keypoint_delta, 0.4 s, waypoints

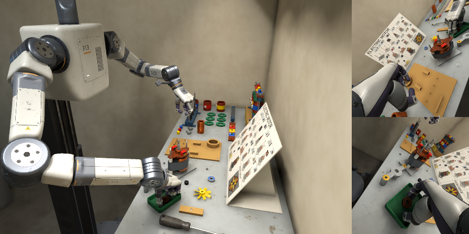R -46 623 698, -1 100 3, 47 -2 88, 42, tips 15 17 124, 23 75 125, 6 73 125, -10 41 65, -22 39 59. L 35 466 1120, 0 100 0, -73 0 69, 10, tips 17 -29 106, 17 -65 108, 6 -44 74, -10 -40 66, -22 -39 59. Base. Camera 644, 0 39 92, 100 1 0

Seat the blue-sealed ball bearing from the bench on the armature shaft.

R502468500502500504498500496t499504500i501499500m500500500r500499500l500500500 L500500500497500503504500497t500499500i500500500m500500500l500500500 B500500500
